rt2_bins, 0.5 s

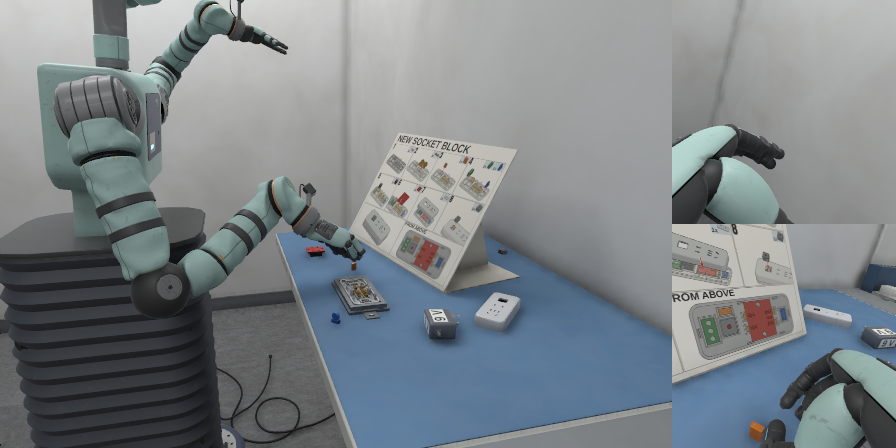R 479 -174 33, 45 36 -82, 62 -78 0, 6, tips 14 26 90, 15 53 92, 6 36 63. L 404 355 498, 84 -33 -42, -34 -94 7, 81, tips 13 10 103, 18 -89 104, 3 -89 105. Base. Camera 248 -1066 373, 21 94 -28, 98 -22 -1

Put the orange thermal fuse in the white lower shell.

0 139 137 107 128 129 97 237 128 128 128 128 128 128 128 128 128 128 129 128 128 128 128 0 128 128 128 128 128 128 128 128 128 128 128 128
